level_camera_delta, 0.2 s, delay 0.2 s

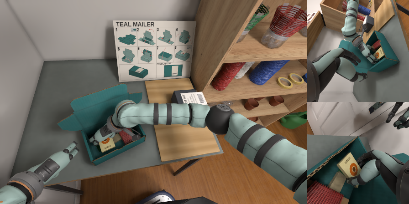R -131 608 220, -11 98 19, -87 -1 -49, 49, tips 13 7 105, 18 69 105, 3 69 105. L -202 483 117, -17 88 45, -63 26 -73, 36, tips 12 -15 104, 18 -64 106, 3 -64 105. Base. Camera 654, 9 82 56, 99 -11 0

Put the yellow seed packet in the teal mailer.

R501517501501500501485t501517498i500489499m500494499 L500500500500500500501t500500500i500500500m500500501 B500500500
